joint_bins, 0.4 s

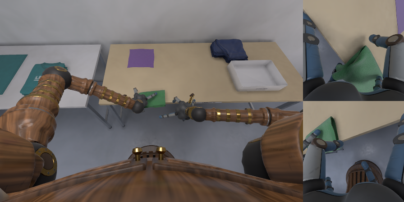R joints 73 70 -143 130 3 -54 -111, 478 -208 856, 51 20 -84, -75 -36 -55, 91, tips 0 -55 179, 146 0 157, 0 55 179, -146 0 157. L joints 28 69 -137 108 10 -74 -44, 596 83 804, 62 4 -78, 74 30 60, 130, tips 0 75 179, 140 -1 163, 0 -75 179, -146 0 158. Torso joints 479. Base. Camera 100 -4 1704, 47 -1 -88, -3 -100 0

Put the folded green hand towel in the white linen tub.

128 128 128 128 128 128 128 119 128 128 128 128 128 128 128 128 128 128 128 128 128 129 129 130 129 126 128 130 128 120 127 118 128 136 128 139 127 136 128 134 128 128 128 128
